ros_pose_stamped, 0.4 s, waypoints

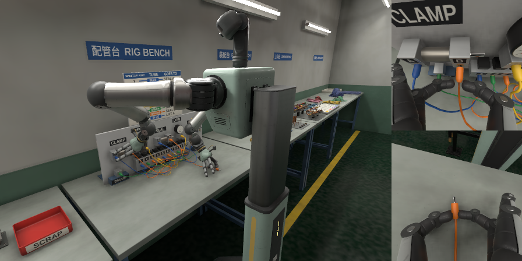R 295 -145 5, -67 -11 -73, -29 95 13, 8, tips 0 -16 128, 23 89 140, 0 9 130, -23 98 133. L 581 259 158, 64 10 -76, -2 -99 -14, 11, tips 0 18 129, 23 -100 132, 0 -11 131, -23 -102 130. Base. Camera -459 796 637, 67 -68 -29, -72 -70 -2
right_pose: {position: {x: 0.2953, y: -0.1452, z: 0.0054}, orientation: {x: 0.161, y: -0.917, z: -0.007, w: 0.365}}
right_gripper: {position: 0.0076}
right_thumb: {thumb_x: 0.0000, thumb_y: -0.0158, thumb_z: 0.1283}
right_index: {index_x: 0.0230, index_y: 0.0895, index_z: 0.1397}
right_middle: {middle_x: 0.0000, middle_y: 0.0095, middle_z: 0.1305}
right_ring: {ring_x: -0.0230, ring_y: 0.0979, ring_z: 0.1334}
left_pose: {position: {x: 0.5807, y: 0.2586, z: 0.1583}, orientation: {x: -0.937, y: 0.031, z: -0.341, w: 0.064}}
left_gripper: {position: 0.0113}
left_thumb: {thumb_x: 0.0000, thumb_y: 0.0180, thumb_z: 0.1286}
left_index: {index_x: 0.0230, index_y: -0.1001, index_z: 0.1315}
left_middle: {middle_x: 0.0000, middle_y: -0.0110, middle_z: 0.1306}
left_ring: {ring_x: -0.0230, ring_y: -0.1023, ring_z: 0.1295}
base: {forward: 0.0000, left: 0.0000, turn_left: 0.000}

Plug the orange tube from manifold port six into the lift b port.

right_pose: {position: {x: 0.2953, y: -0.1458, z: 0.0041}, orientation: {x: 0.161, y: -0.917, z: -0.004, w: 0.366}}
right_gripper: {position: 0.0000}
right_thumb: {thumb_x: 0.0000, thumb_y: 0.0007, thumb_z: 0.1180}
right_index: {index_x: 0.0230, index_y: 0.0884, index_z: 0.1406}
right_middle: {middle_x: 0.0000, middle_y: -0.0158, middle_z: 0.1109}
right_ring: {ring_x: -0.0230, ring_y: 0.0896, ring_z: 0.1396}
left_pose: {position: {x: 0.5788, y: 0.2597, z: 0.1561}, orientation: {x: -0.938, y: 0.031, z: -0.340, w: 0.064}}
left_gripper: {position: 0.0183}
left_thumb: {thumb_x: 0.0000, thumb_y: 0.0185, thumb_z: 0.1293}
left_index: {index_x: 0.0230, index_y: -0.1021, index_z: 0.1295}
left_middle: {middle_x: 0.0000, middle_y: -0.0172, middle_z: 0.1309}
left_ring: {ring_x: -0.0230, ring_y: -0.1021, ring_z: 0.1298}
base: {forward: -0.0002, left: 0.0000, turn_left: 0.000}
